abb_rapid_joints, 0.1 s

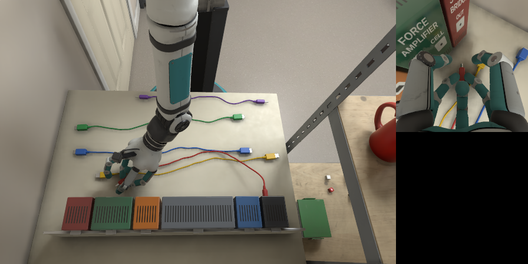R joints 19 70 104 48 -40 138, 544 -298 29, 32 -62 -71, -79 25 -57, 36, tips 0 -45 147, 42 -14 147, 9 8 145, 13 -17 93, -10 -6 144. Torso joints 897. Base. Camera 768 -174 756, -41 13 -90, 19 98 6
MoveAbsJ [19.4,70.1,103.9,48.0,-40.2,137.8], vmax, fine, tool0;
g_MoveTo 35.6;
Set_thumb [0.0,-44.5,147.0];
Set_index [42.4,-14.0,146.7];
Set_middle [8.9,7.9,144.6];
Set_ring [12.7,-16.8,93.3];
Set_little [-10.4,-5.9,144.4];
Set_torso [897.0];
Set_base [0.0,0.0,0.0];

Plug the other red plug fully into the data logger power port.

MoveAbsJ [19.3,65.1,108.4,46.4,-39.7,137.4], vmax, fine, tool0;
g_MoveTo 21.2;
Set_index [42.5,-14.2,146.9];
Set_middle [-1.4,-0.7,136.4];
Set_ring [12.6,-16.7,93.2];
Set_little [1.4,1.0,136.2];
Set_base [0.1,0.0,0.0];
